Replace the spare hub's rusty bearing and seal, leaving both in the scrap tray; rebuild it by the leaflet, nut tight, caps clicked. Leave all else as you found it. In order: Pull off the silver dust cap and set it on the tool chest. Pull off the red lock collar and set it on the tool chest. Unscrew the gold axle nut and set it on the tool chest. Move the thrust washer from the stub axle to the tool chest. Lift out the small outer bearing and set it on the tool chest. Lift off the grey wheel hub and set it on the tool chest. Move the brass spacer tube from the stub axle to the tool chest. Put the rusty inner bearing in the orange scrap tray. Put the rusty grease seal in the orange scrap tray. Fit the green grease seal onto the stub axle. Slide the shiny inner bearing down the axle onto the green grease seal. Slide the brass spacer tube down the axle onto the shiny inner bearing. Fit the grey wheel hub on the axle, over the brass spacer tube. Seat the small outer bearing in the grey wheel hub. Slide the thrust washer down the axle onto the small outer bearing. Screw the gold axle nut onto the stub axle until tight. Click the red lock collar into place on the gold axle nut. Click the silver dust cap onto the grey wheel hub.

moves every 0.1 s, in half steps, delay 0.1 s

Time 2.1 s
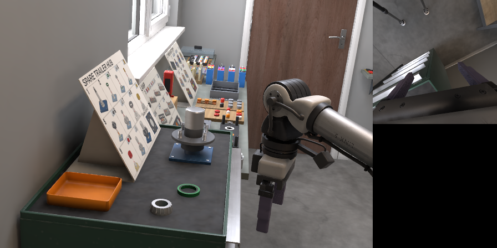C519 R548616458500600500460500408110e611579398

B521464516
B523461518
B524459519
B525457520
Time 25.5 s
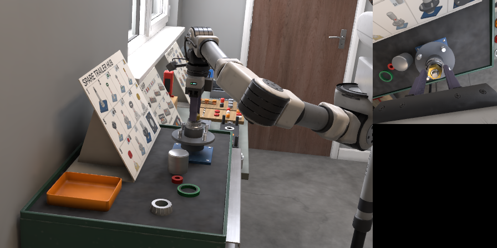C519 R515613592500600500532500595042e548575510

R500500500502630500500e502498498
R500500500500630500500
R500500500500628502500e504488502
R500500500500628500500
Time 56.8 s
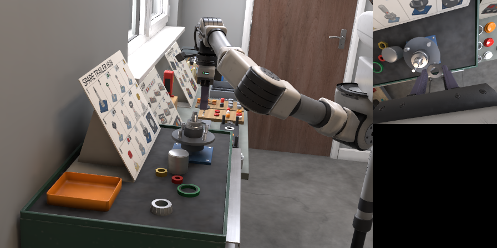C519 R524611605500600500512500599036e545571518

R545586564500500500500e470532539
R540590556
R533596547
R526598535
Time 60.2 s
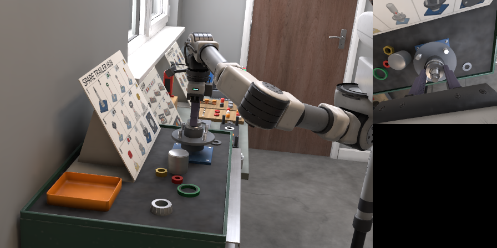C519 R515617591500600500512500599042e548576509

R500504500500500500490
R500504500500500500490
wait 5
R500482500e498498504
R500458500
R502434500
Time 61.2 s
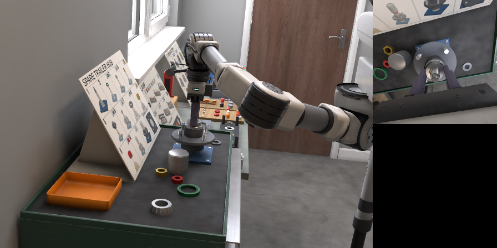C519 R515615591500600500512500599042e548576509

R502426498
R504446483
R506476461
R509514435
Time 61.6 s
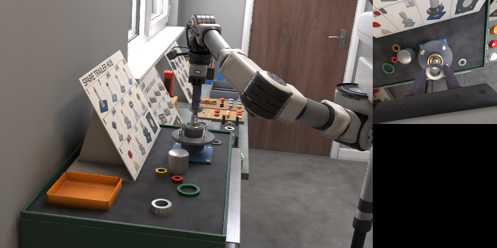C519 R515604591499600500512500599042e549571510

R511540418e553508428
R513560412e560514423
R513570416e557528428
R512582426
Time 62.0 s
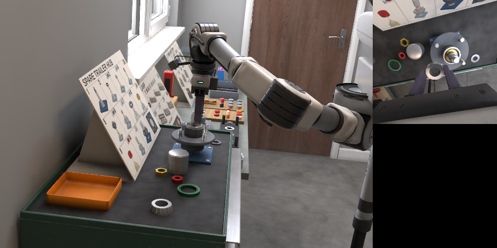C519 R518612574499600500512500599042e561575494

R509588435
R508592447
R506592459
R503578475
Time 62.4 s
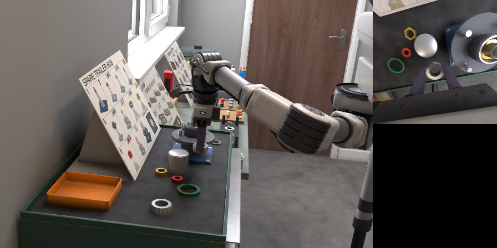C519 R519627562500600500512500599042e567583486

R501560488500500500513
R502534496
R500516500
hold
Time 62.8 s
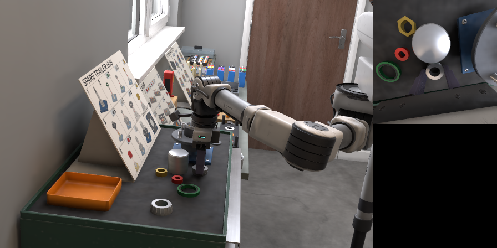C519 R520640559500600500512500599042e569589483

hold
hold
hold
hold
hold
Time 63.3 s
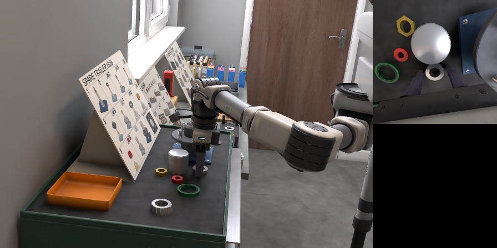C519 R520641559500600500512500599055e569589483

R500478500
R500452502500500500517
R499420512
R497404525
R495398543
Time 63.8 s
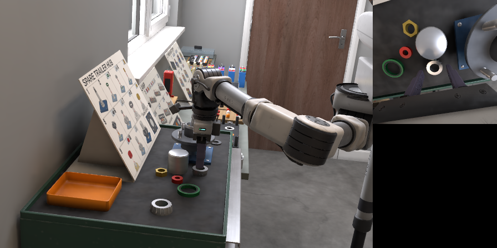C519 R520630560499600500512500599055e568582485

R492402555e463450546
R490412572
R488422580
R487438590
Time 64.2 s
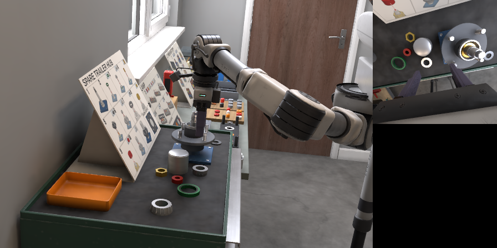C519 R518613570500600500512500599072e562574493

R486456594
R489490582
R490524557
R493564529
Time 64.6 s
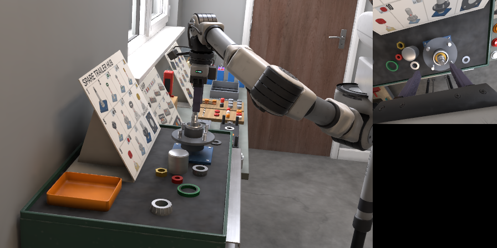C519 R516604589500600500512500599072e552567509

R497592510
R500594502
R500576500502500500460
R500544500500500500460
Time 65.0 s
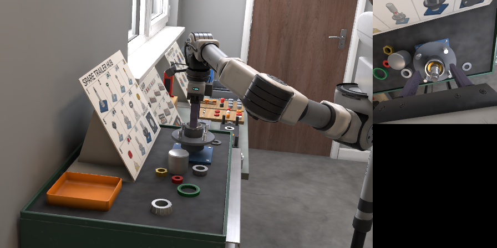C519 R515621592500600500512500599072e549574508

R500520498500500500460
R500506500
R500502500500500500460
R500500500500500500490
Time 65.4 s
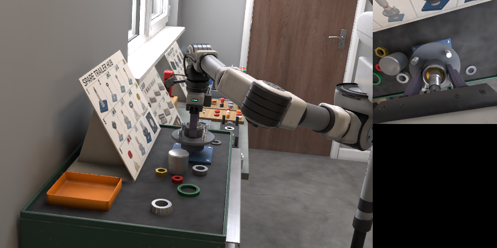C519 R515625592500600500512500599056e549575508

R500500500500500500490
R500500500500500500490
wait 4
R500492500
R500482500
R500464500
R502438500
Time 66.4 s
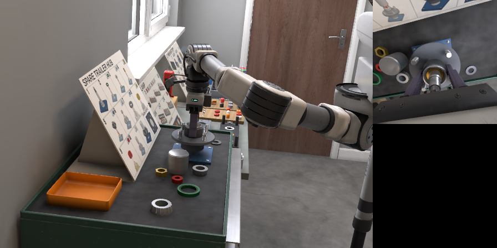C519 R515625592500600500512500599056e549574508

R502406500e507466509
R502376500500500502500
R500368500
R502376504
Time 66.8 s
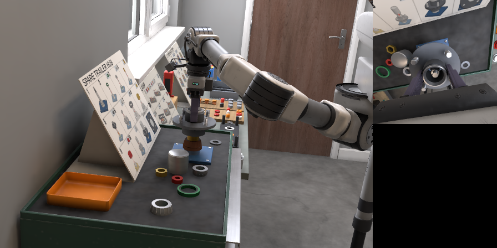C519 R515607591500600500512500599056e551566511

R500410520
R497444543
R493488569
R491522587
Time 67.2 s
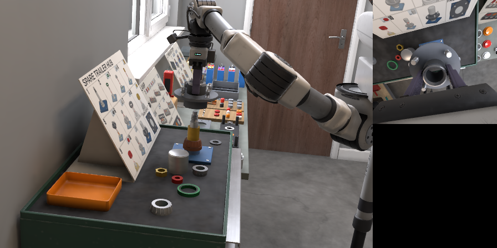C519 R514592597500600500512500599056e549560519

R492550593
R494566591
R495578581
R496588571
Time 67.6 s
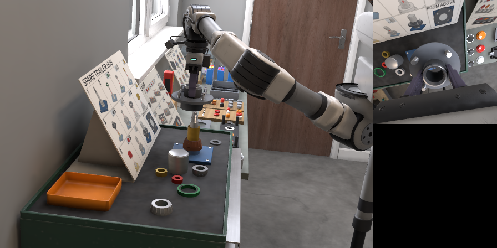C519 R513604615500600500512500599056e542564532

R494596555
R496596539e473554527
R498580522e479548514
R501568510500500500516e488534503
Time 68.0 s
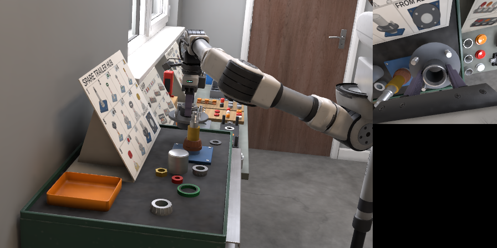C519 R511623625500600500512500599056e537571538

R502538502
R502514500
hold
hold
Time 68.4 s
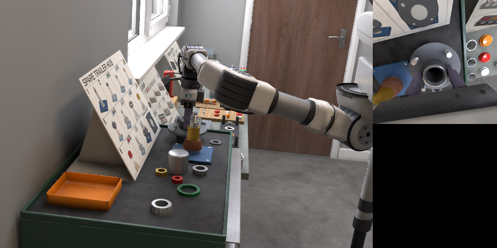C519 R511632626500600500512500599058e536576539

hold
R502502498
hold
hold
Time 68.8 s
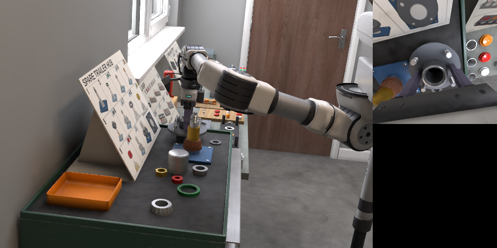C519 R512632626500600500512500599072e536576539

hold
R500480500
R500456498
R501426492
R502412480500500500478
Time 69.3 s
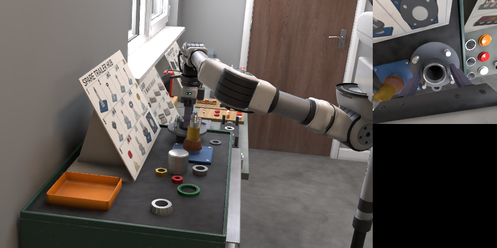C519 R512627626500600500512500599072e537573539

R505410457
R507422435
R509438417
R510452406
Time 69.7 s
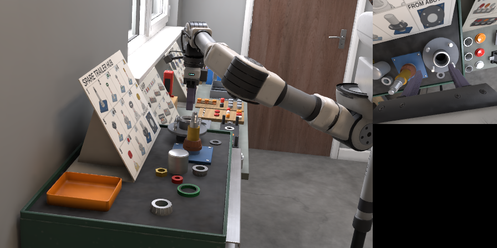C519 R512612619499600500512500599057e541567533

R509466400
R510480402
R507500419e529514433
R506524441
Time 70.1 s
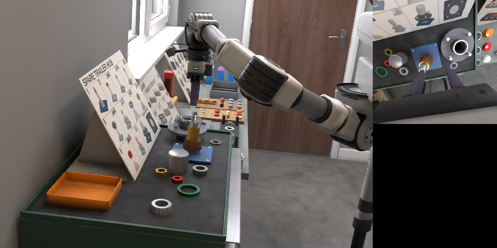C519 R515604597499600500512500599050e550565514

R503560472
R501588490
R500592500
R498576500500500500460
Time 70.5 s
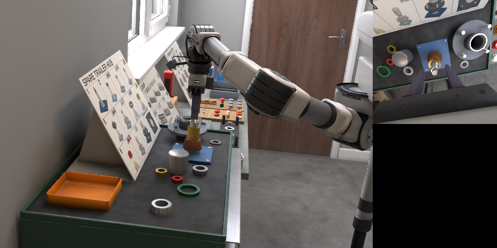C519 R515614592500600500512500599050e550570509

R500546500500500500460
R500520500500500500460
R500506500500500500460
R500502500500500500464
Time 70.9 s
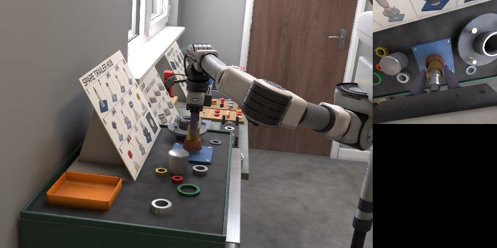C519 R515625592500600500512500599035e549575508

hold
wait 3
R500482500
R500458500
R500426500
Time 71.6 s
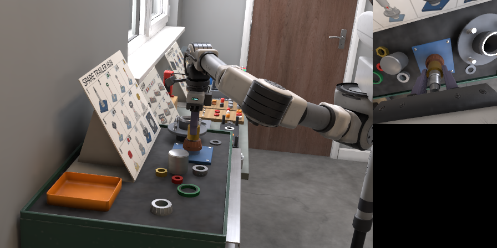C519 R515622592500600500512500599035e550573508

R500406500
R500404500
R500418498
R489448489
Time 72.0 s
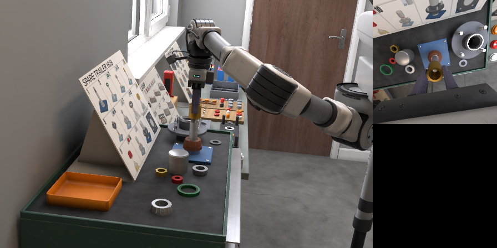C519 R515604591500600500512500599035e552565511

R475478476
R456514461
R444542450
R440564446e495548474
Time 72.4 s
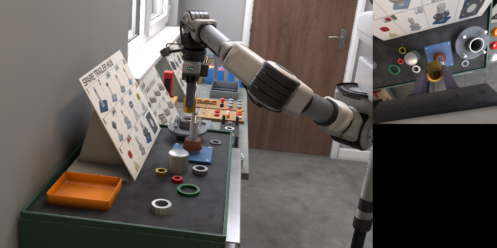C519 R507605585500600500512500599035e552567508

R444574450
R451582455
R458588460
R465592470
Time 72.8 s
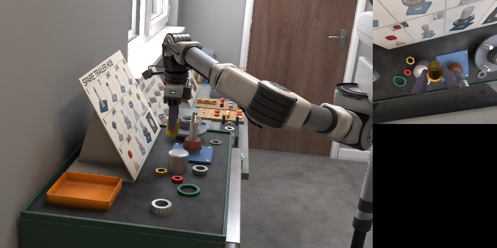C519 R497621575500600500512500599035e551577504

R473590477
R484574486
R493556493500500502515
R498532498
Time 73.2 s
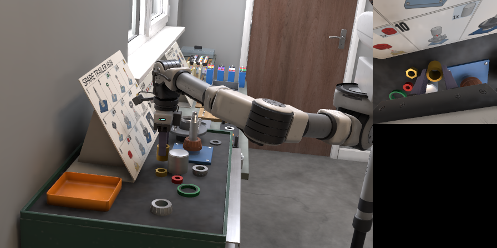C519 R493637572500600500512500599035e551585502

R500514500
hold
R502502502
hold
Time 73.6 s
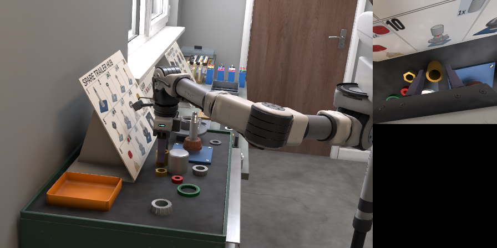C519 R493638572499600500512500599050e551586502

R500500500
hold
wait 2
R500478500
R502454500
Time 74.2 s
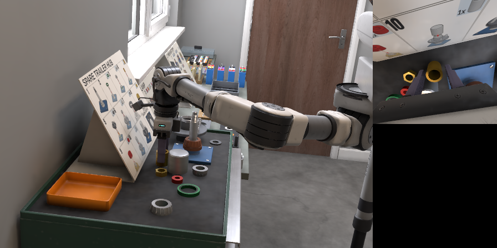C519 R493638572499600500512500599050e551585502

R507426507501500512500
R512414515503500524518
R520414522504500534500
R527426527504500536500e532466478
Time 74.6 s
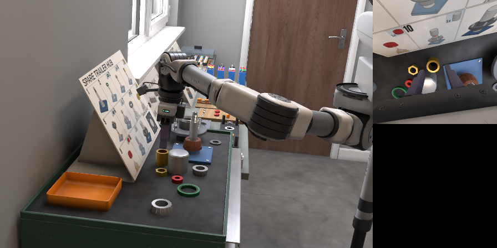C519 R495624574489599501512500599051e555576500

R532438533504500536500
R532444535506500536500
R536448536506500538500
R540450540504500538500
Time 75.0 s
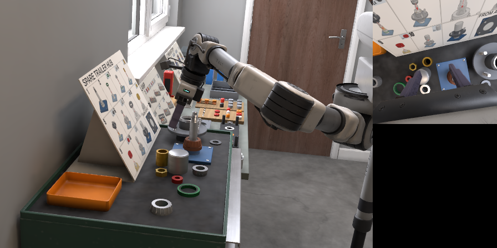C519 R501611580464593505512500599068e561570496

R547454545504500534500e502492502
R549462547503500532500e489504509
R542482540505500524500e487506509
R531500527502500516500
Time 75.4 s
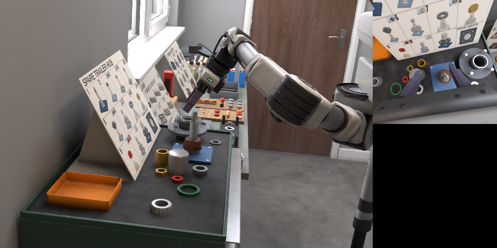C519 R511602589443582507512500599068e561569497

R516510514501500508500
R505510506
hold
hold
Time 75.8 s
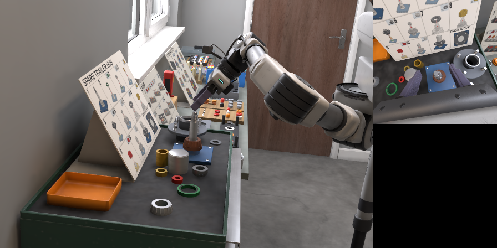C519 R513604592438578507512500599068e560569498

hold
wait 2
R500524500500500500487
R498550500
R498578500
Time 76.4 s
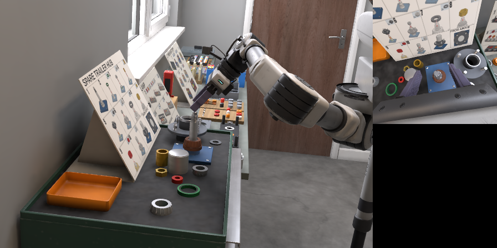C519 R513607592438578507512500599068e560570498

R498592500
R500596500
R502588500
R502568500
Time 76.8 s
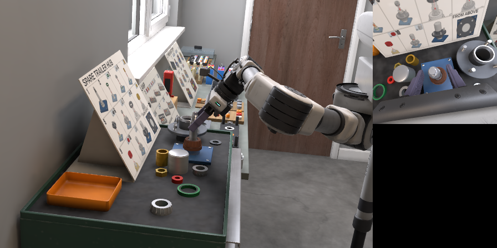C519 R513624592438578507512500599055e557578497

R500548500
R500526500
R500514500
hold
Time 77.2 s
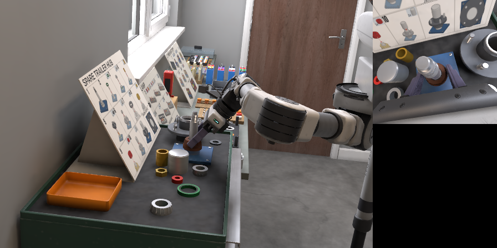C519 R513633592438578508512500599055e556581497

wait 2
R500504500500500498460
R500504500500500498460
R500504500500500498460
R500504500500500498460
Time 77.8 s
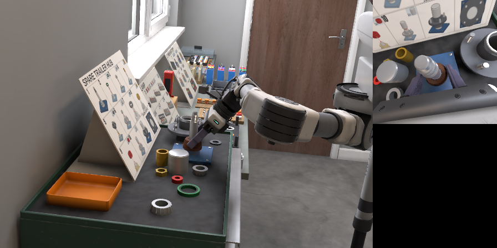C519 R513633592438578507512500599053e556581497

R500504500500500500490
R500504500500500500490
R500504500500500498490
hold
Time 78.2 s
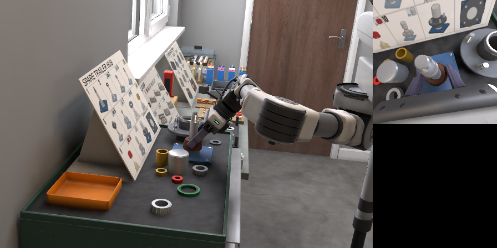C519 R513633592438578508512500599053e556581497

hold
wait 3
R500478500
R500448500
R500410500
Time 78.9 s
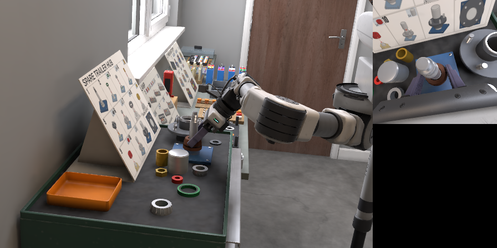C519 R513629592439579507512500599053e556579497

R502390500
R500388500
R498404496
R491430475
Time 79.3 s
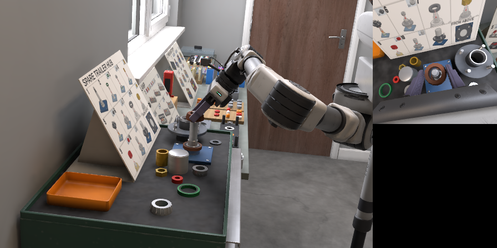C519 R513608592439579507512500599053e560570498

R481456450
R461476422
R444486405
R433492399
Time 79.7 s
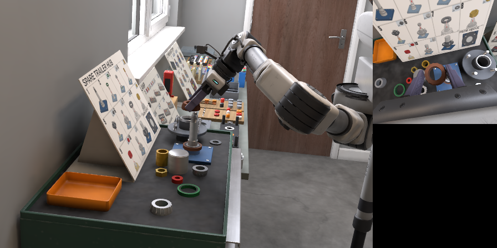C519 R506602578439579508512500599053e568573489

R427496399
R423500404
R422500406
R420502408
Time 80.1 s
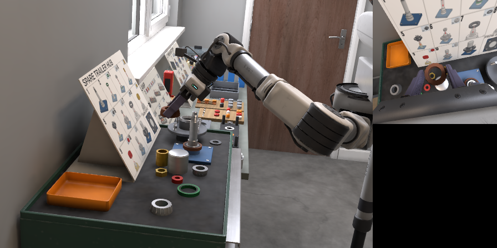C519 R493601561439579508512500599053e574579483

R418502408
R414504411
R412506415
R411510417
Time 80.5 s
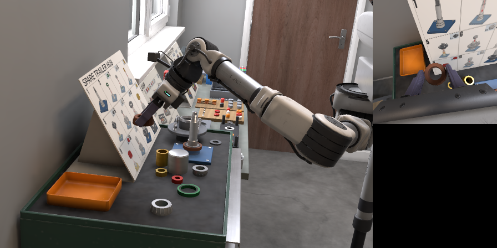C519 R474602540439579508512500599053e575586480

R409514421
R407520423
R408526427
R409540435
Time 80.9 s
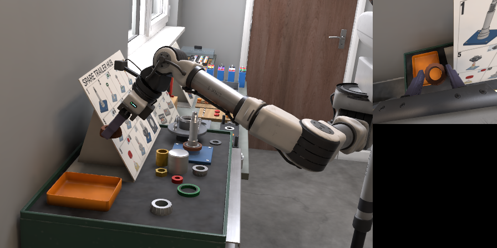C519 R455606524439579508512500599053e569589484

R412554445
R428578463
R448592479
R471588493
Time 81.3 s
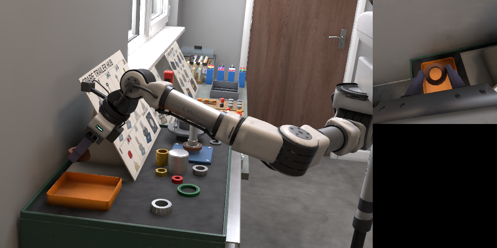C519 R440621516439579508512500599053e561597489

R488566499
R498538504
R500516504
R500504502
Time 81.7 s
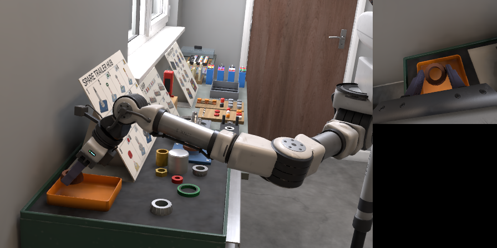C519 R439630516439579507512500599053e561601489

hold
hold
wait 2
R499506506
R495516513
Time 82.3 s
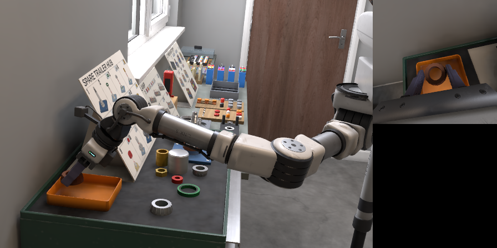C519 R439631516439579507512500599053e561602489

R495540513
R498556504500500502512
R500546500
R500520498
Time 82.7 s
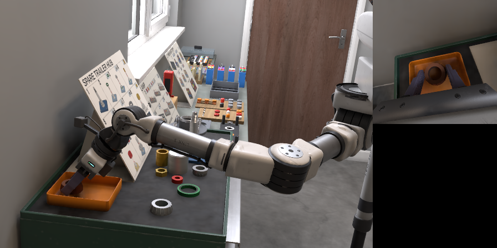C519 R438639517439579507512500599056e560605489

R500504500
hold
hold
hold
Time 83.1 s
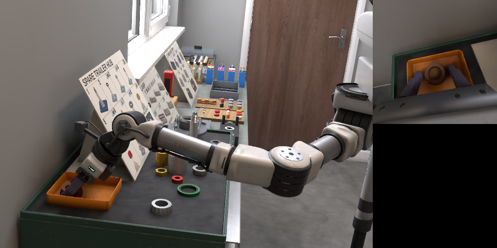C519 R438640517438578507512500599065e561607489

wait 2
R500476500
R502450500500500500506
R508418499
R516404498
